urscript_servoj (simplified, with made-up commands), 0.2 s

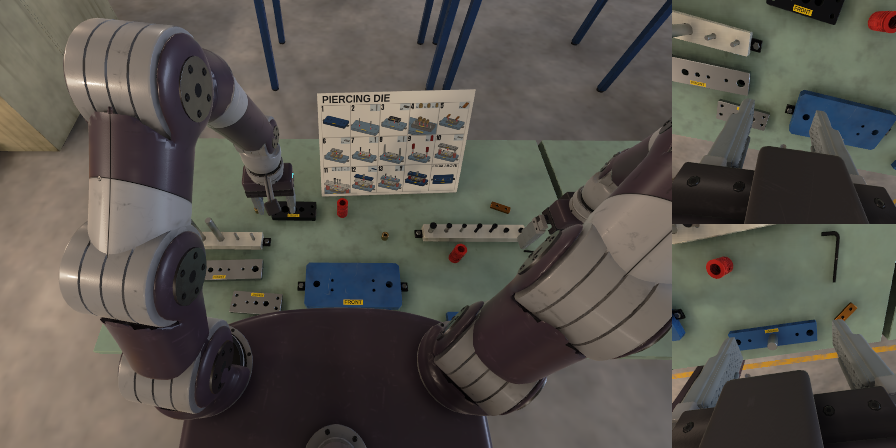R joints 47 18 24 105 0 33 -47, 306 -450 1099, 0 0 -100, 0 -100 0, 94. L joints -10 23 17 112 0 28 13, 403 126 1089, 0 0 -100, 4 -100 0, 59. Torso joints 865. Base. Head -1 61. Camera 7 -4 1723, 48 0 -88, -1 -100 0
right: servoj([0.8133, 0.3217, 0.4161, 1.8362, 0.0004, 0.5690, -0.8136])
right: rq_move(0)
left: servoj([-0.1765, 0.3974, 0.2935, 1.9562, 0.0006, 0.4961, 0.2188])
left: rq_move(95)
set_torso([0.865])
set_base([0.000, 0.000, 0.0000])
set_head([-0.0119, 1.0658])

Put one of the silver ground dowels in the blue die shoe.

right: servoj([0.8122, 0.3209, 0.4161, 1.8370, -0.0005, 0.5688, -0.8118])
left: servoj([-0.0595, 0.4597, 0.3198, 1.9214, -0.0025, 0.4438, 0.1874])
left: rq_move(177)
set_base([0.000, 0.000, -0.0007])
set_head([-0.0134, 1.0658])
